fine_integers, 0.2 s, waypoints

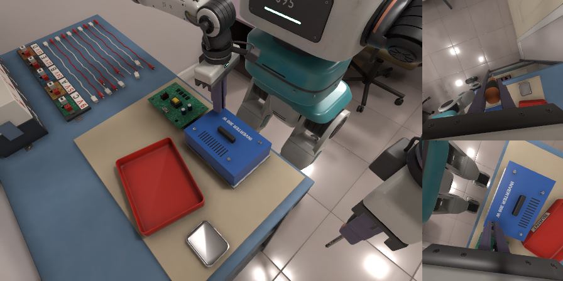R 299 -52 105, 0 0 -100, 97 24 -1, 8. L 406 363 253, -1 1 -100, 98 -18 -1, 29. Base. Camera 615 302 614, -35 -45 -82, -74 67 -5
29854,-5158,10491,-19401,-24690,87,778,40621,36251,25302,-24019,-20103,50,2880,0,0,0

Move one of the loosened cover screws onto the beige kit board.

29556,-6404,11191,-20250,-23997,86,22,40623,36239,25342,-24019,-20101,45,9,-22,-2,-3
